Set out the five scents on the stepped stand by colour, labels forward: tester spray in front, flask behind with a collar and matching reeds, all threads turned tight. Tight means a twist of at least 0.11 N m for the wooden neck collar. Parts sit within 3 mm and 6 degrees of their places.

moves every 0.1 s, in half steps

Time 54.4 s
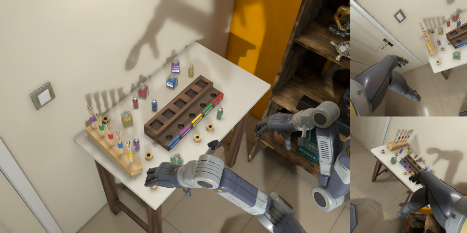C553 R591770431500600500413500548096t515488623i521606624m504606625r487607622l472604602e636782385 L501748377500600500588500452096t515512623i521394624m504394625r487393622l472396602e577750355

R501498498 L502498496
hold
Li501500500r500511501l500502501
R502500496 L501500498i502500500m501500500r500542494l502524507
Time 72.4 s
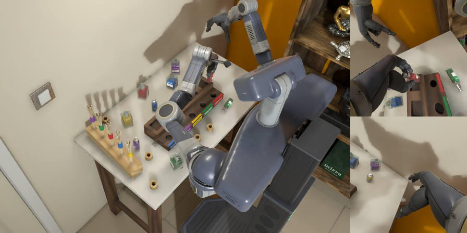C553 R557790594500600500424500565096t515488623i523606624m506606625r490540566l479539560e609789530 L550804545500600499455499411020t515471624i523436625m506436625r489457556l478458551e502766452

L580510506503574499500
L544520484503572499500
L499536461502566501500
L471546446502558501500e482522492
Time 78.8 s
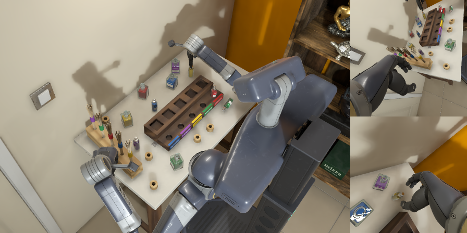C553 R527813573500600500519500598049t515515624i524579625m506579625r490541566l479539560e583802519 L450781405500600501505501400043t515482624i524424625m506424625r490460566l478461560e481780334

L450574439497484501500e546546483
L456584446499486502500e547550492
L463586454500488500500e544548499
L476574470500490500500e533538503
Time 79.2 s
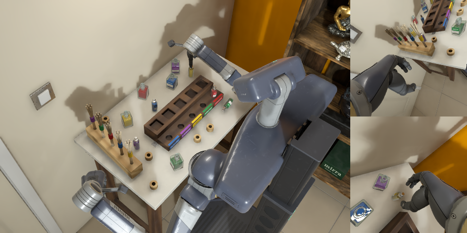C553 R526812573500600500519500598049t515515624i524579625m506579625r490541566l479539560e583802519 L440800394501600501515501401043t515482624i524424625m506424625r490460566l478461560e492791331

L486554481
L495528491499498502500
hold
hold
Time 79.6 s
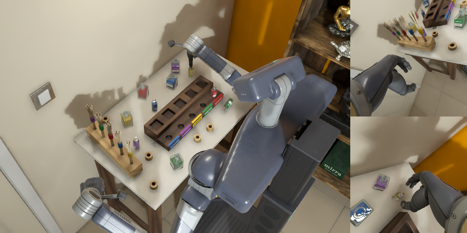C553 R527813573500600500519500598049t515515624i524579625m506579625r490541566l479539560e583802519 L439806393500600501517501401043t515482624i524424625m506424625r490460566l478461560e496795332

hold
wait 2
R502500501 L504498502
R504500502
L504498502
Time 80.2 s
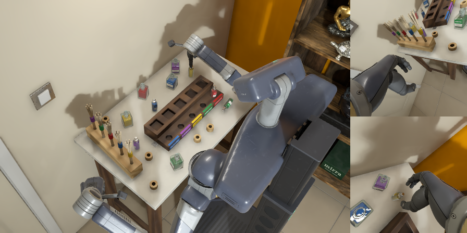C553 R527813574500600500519500598049t515515624i524579625m506579625r490541566l479539560e583802519 L439806393500600501517501401043t515482624i524424625m506424625r490460566l478461560e495795332

hold
hold
hold
R499506502t500508500i500492500m500492500
R499516502t500512500i500488500m500488500
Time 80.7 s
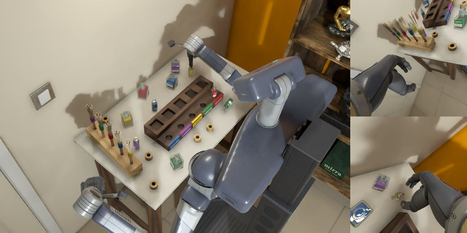C553 R526813574500600500519500598046t515516624i524578625m506577625r490541566l479539560e583802519 L439806393500600501517501401043t515482624i524424625m506424625r490460566l478461560e495795332

R502532501t500512500i500488500m500488500e509510495
R502544501t500501500i500498500m500499500
R502548501t500505499i500497499m500497499r500500499l500500499
R503548499t500502500i500496500m500496500r500499500l501500500
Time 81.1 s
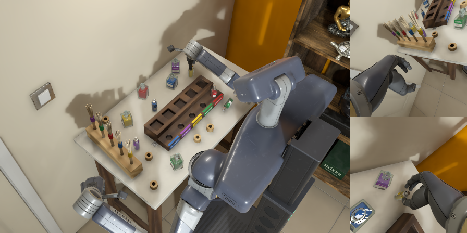C553 R526822574500600500519500598028t515525624i524568625m506568625r490541566l479539559e585805517 L439806393500600501517501401043t515482624i524424625m506424625r490460566l478461560e495795332

R503536499t500504500
R503520499t500499500i500501500m500501500
R503510499t500505499i500501499m500500499r500501499l500500499
Rt501509497i499498499m500498498r500500497l500500498
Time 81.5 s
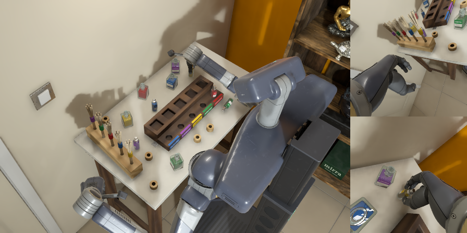C553 R526828574500600500519500598024t515527624i524566625m506566625r490540566l479539559e586807515 L439806393500600501517501401043t515482624i524424625m506424625r490460566l478461560e495795332

Rt501510497i499496499m500496498l500500497
Rt501509498i499495499m500495499r500500497
R502496501i499494499m500495499r500500497l501501497
R503486499r500500497
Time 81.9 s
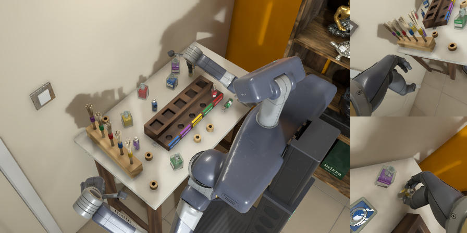C553 R526828574500600500519500598021t515529624i523565625m506565625r490540562l479539556e586807515 L439806393500600501517501401043t515482624i524424625m506424625r490460566l478461560e495795332

R502470496499496502500t501509498m500495498r500500497l501501498
R503442488499482502500r500500497l500500498
R506420476500468500500
R510416461500448500500r500501498l500500498e527486518
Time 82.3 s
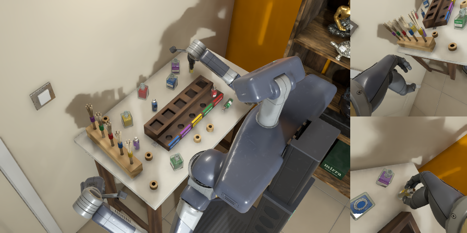C553 R527816571500600500506500600021t515529624i523565625m506564625r491540559l479540553e587805517 L439806393500600501517501401043t515482624i524424625m506424625r490460566l478461560e495795332

R514424447498430499500
R514448441500422500500
R513472438500418500500t500510498r499501499l500501499
R513488438498416499500
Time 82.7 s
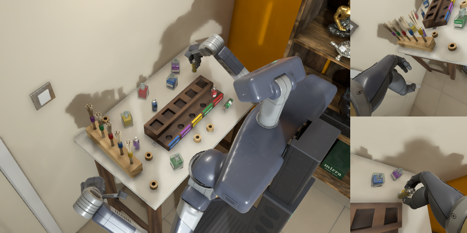C553 R529804559500600500450500587021t515529624i523565625m506564625r490541558l479540552e596806517 L439806393500600501517501401043t515482624i524424625m506424625r490460566l478461560e495795332

R513496438497416501500e541514485
R514500436499418502500r500501499l500501499e537512485
R516500437499418502500e526508489
R513500438497418501500e517502496
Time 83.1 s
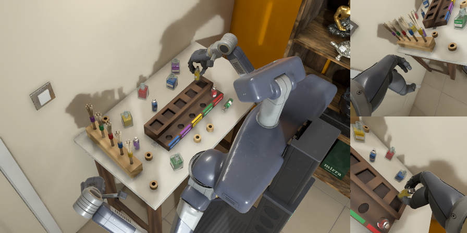C553 R532804545500600501408500540021t515529624i523565625m506564625r490542556l478542551e604809514 L439806393500600501517501401043t515482624i524424625m506424625r490460566l478461560e495795332

R513500438498416499500
R513500438498416499500e513488510
R513500438497418501500e531472524
R513500438497418501500e543454538
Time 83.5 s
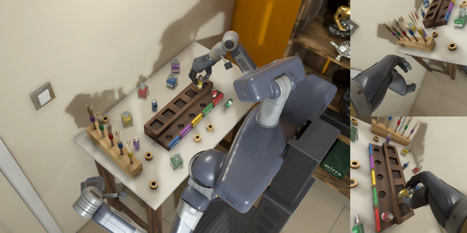C553 R534804531500600501403500477021t515529624i523565625m506564625r490542556l478542551e608806516 L439806393500600501517501401043t515482624i524424625m506424625r490460566l478461560e495795332

R513502440498418499500e541440546
R505506441498418499500e527430549
R496512444498418499500e498436545
R479520447498418499500e469442543
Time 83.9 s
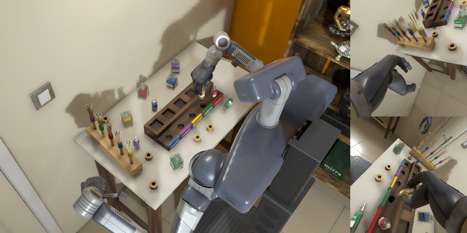C553 R535805518500600501435501424021t515529624i523565625m506564625r490542556l478542551e614793526 L439805393500600501517501401043t515482624i524424625m506424625r490460566l478461560e495795332

R467528449498418499500e442450538
R465532455498422499500e430454531
R467534460498430499500e431456525
R478536471499450502500e447466517
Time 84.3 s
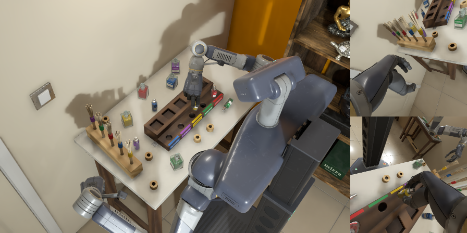C553 R528812508501600500490500401021t515529624i523565625m506564625r490542556l478542551e599782534 L439806393500600501517500401043t515482624i524424625m506424625r490460566l478461560e495795332

R488532482499470502500e467486506
R495518491499486502500
hold
hold
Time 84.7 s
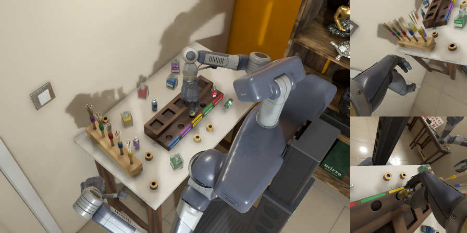C553 R526817505500600499504499400021t515529624i523565625m506564625r490542556l478542551e595780534 L439806393500600501517501401043t515482624i524424625m506424625r490460566l478461560e495795332

hold
R500498500502502496500
R498500499502504494500
R498504499
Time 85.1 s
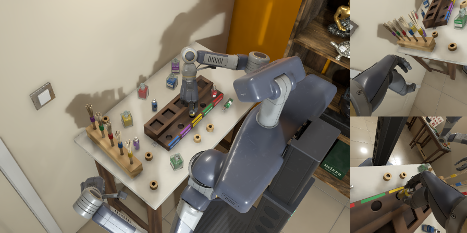C553 R525817505502600500502500400021t515529624i523565625m506564625r490542556l478542551e594780534 L439806393500600501517501401043t515482624i524424625m506424625r490460566l478461560e495795332

R500510500
R502516501
R503520499
R503520499
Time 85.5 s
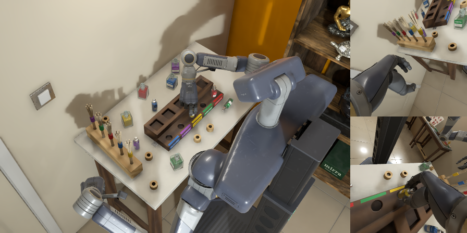C553 R525821505502600500502500400021t515529624i523565625m506564625r490542556l478542551e594782534 L439806393500600501517501401043t515482624i524424625m506424625r490460566l478461560e495795332

R503518499
R502514501
R502508501
hold
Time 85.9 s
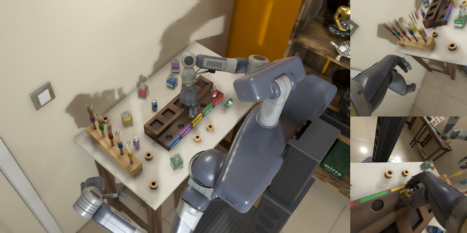C553 R525824505502600500502500400020t515529624i523565625m506564625r490542556l478542551e594783533 L439806393500600501517501401043t515482624i524424625m506424625r490460566l478461560e495795332

Rt501510497m500496499r500501499
hold
hold
R503502499t500505499i500497499m500498499 L507486505t500498500m500501500
R503504499t500500501i500499500m500499500r500499500 L517470512500498500500t501494500i500502500m500503499r500499499l501500499
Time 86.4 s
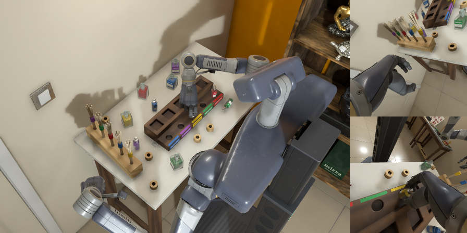C553 R525824505502600500502500400021t515529624i523565625m506564625r490543556l478542551e594783533 L440805394500600501517501401042t515482624i524424625m506425625r490460566l478461560e495794332

R502502501t500498500i500502500m500501500 L537448526501494498500t500499500i500500501m500501500r500499500l501500500
R502498501t500498500i500503500m500503500 L559430545502490496500t500495500i500503500m500503500r500500499l500500499
R503486499t500497500i500504500m500505500 L579430564502488494500t500500501i500501500m501500500r500500501l500499500e477474499
R503474499t500492500i500508500m500508500r500499502l500499501 L592444574504486495500t500495499i500503499m500502499r500500499l500500499e475476502
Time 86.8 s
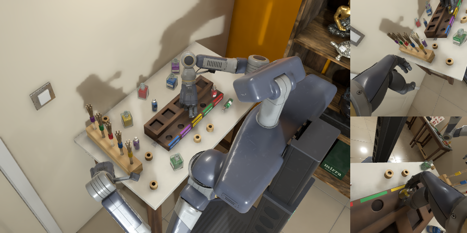C553 R525823505502600500502500400026t515526624i524568625m506567625r490542556l478542551e594783533 L451791403502600502524501403036t515477624i524427625m506427625r490460565l479461559e491790332

R502454501t500492500m500508500r500499506l500499503e495474511 L596466576504484495500t500502500i500501500m500499500r500500501l500500501e476488509
R505436504500504500500i500505500r500499505l501498506e497466512 L596484576505484493500m500500501e473494517
R509436515500516500500i500502500e513472510 L596494576507484494500i500499501e468490523
R516446529500530500500r500501504l500499502e534482508 L598500577507484494500i500499500e455482533
